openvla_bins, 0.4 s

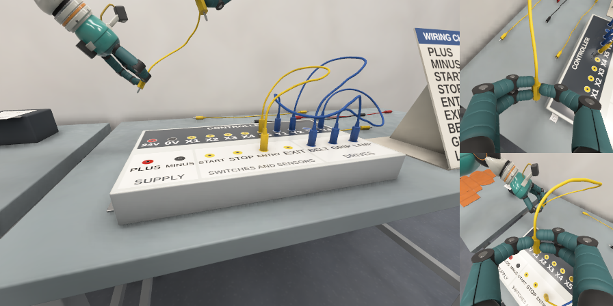R -52 -243 303, -68 39 62, 53 -33 79, 5, tips 0 -13 130, 12 8 130, -12 12 131. L -203 -173 471, 51 50 70, 67 28 -68, 6, tips 0 12 129, 12 -10 131, -12 -12 131. Base. Head 0 23. Camera 982, 0 -92 -39

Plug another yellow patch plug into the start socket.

128 128 128 128 128 128 0 128 128 128 128 128 128 128 128 128 128 128 128 128 128 128 0 128 128 128 128 128 128 128 128 128 82 184 90 128 128
